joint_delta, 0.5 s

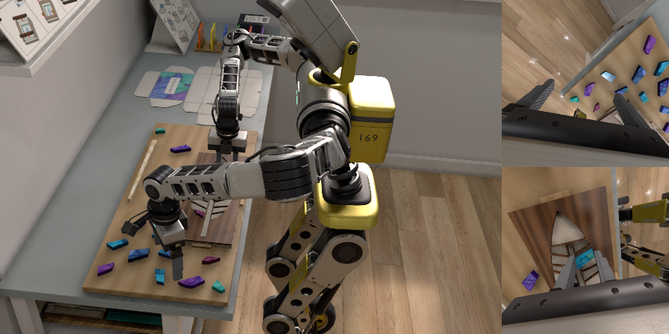R joints 80 38 -104 128 71 -79 5, 297 -109 66, 0 0 -100, -100 5 0, 35. L joints -32 119 15 109 -72 65 -123, 386 379 172, 0 1 -100, 50 -87 -1, 110. Torso joints 430. Base. Camera 180 1257 1097, 3 -80 -60, -100 -6 3

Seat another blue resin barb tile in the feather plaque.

R494500495494491506491498 B500500500
